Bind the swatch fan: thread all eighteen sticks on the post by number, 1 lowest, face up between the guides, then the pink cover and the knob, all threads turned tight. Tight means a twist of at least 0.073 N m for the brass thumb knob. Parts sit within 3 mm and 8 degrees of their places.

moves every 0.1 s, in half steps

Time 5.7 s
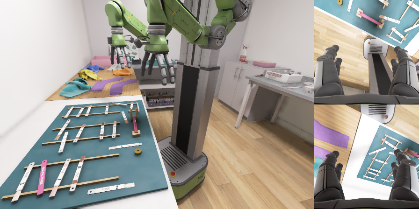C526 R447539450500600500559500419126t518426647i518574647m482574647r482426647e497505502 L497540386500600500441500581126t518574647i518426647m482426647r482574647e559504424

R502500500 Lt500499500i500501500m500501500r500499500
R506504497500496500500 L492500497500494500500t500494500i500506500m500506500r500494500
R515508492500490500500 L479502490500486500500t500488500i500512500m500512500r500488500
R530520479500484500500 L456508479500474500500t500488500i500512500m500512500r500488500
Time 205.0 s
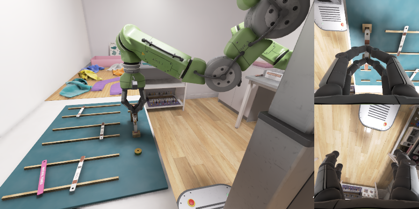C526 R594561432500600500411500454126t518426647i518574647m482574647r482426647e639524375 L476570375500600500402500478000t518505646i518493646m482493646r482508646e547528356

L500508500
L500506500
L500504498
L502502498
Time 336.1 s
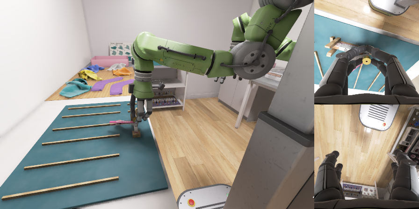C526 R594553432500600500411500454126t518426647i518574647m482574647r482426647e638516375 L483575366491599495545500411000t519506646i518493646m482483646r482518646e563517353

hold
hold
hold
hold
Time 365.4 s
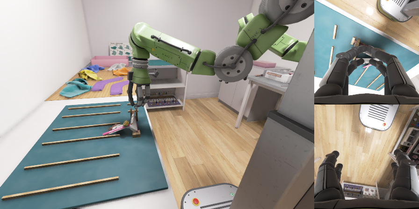C526 R602553434500600500411500454126t518426647i518574647m482574647r482426647e646516376 L479567381492600494560500420000t519506646i518493646m482486645r482515645e554520356

L474498495 B500485499
L472498495 B500484500
L473498493 B500484500
L473498493 B500484500
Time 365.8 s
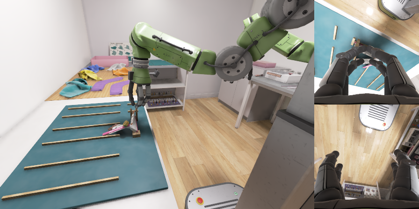C526 R609553435500600500411500454126t518426647i518574647m482574647r482426647e652516378 L480567382492600494560500420000t519506646i518493646m482486645r482515645e556521360

L471498493 B500484500
L473500493 B500485500
L475500493 B500485500
L474498495 B500486500
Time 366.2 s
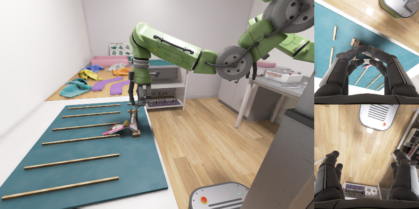C526 R615553436500600500411500454126t518426647i518574647m482574647r482426647e659516379 L480568382492600494560500420000t519506646i518493646m482486645r482515645e557521363

L476498496 B500487500
L479498494 B500488499
L481498494 B500489500
L484500496 B500491500
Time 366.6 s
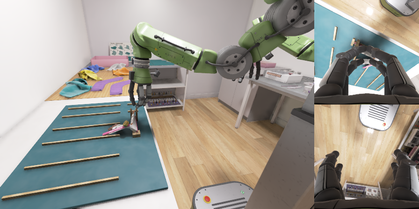C526 R621553437500600500411500454126t518426647i518574647m482574647r482426647e664516380 L481567382492600494560500420000t519506646i518493646m482486645r482515645e558521365

L488500497 B500493500
L490500497 B500495500
B500496500
hold
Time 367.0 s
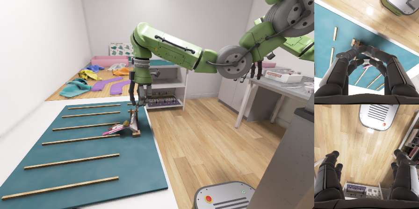C526 R623553438500600500411500454126t518426647i518574647m482574647r482426647e667516380 L481567382492600494560500420000t519506646i518493646m482486645r482515645e558521366

L500498498
L500498498
hold
hold
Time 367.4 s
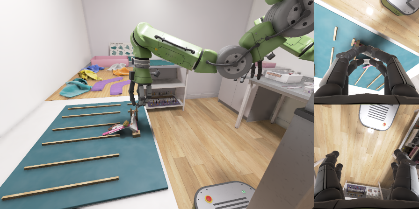C526 R623553438500600500411500454126t518426647i518574647m482574647r482426647e667516380 L481567382492600494560500420000t519506646i518493646m482486645r482515645e558521366

hold
hold
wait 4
L495498489502504496500t500500499i500501499m500499500r500501500
L488498479507512493500t500508501i500493501m500495501r500504501
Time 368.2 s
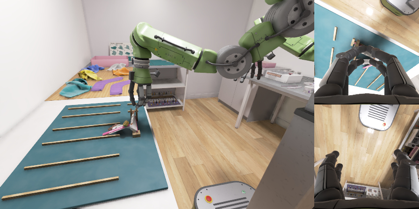C526 R623553438500600500411500454126t518426647i518574647m482574647r482426647e667516380 L480567381493600495559500419000t519506646i518493646m482486645r482515645e558520366

L476498463511520487500t500517501i500484501m500491501r500508501
L467500450516528482500t500519501i500482501m500491501r500508501
L465502446518534480500t500513500r500506501
L465502446520536478500t500505500i500494500
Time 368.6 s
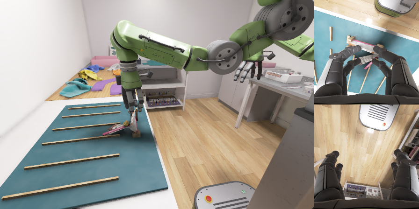C526 R623553438500600500411500454126t518426647i518574647m482574647r482426647e667516380 L474568372506600506542503409031t519525647i518477647m482478646r482522646e547516364

L471502453521538476500
L476502459518538478500
L482504464518536478500t500499500
L485506468520536478500
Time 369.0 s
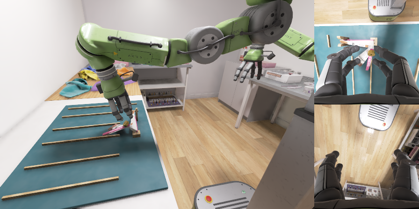C526 R622553438500600500411500454126t518426647i518574647m482574647r482426647e667516380 L469569363527595517517513402034t519525647i518475647m482476646r482523647e529507360

L489508475520538478500t500499500i500501500
L494510481518538478500
L497510488518536478500
L501508494516532480500
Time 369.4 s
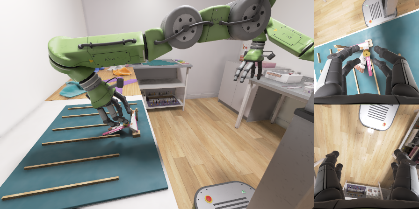C526 R622553438500600500411500454126t518426647i518574647m482574647r482426647e667516380 L468571359549585521493527404032t519524647i518476647m482476646r482523647e511497356

Re500498500 L502504498513524487500e456490497
L504502498509514493500
L504500498502506496500
L502496500500502500500
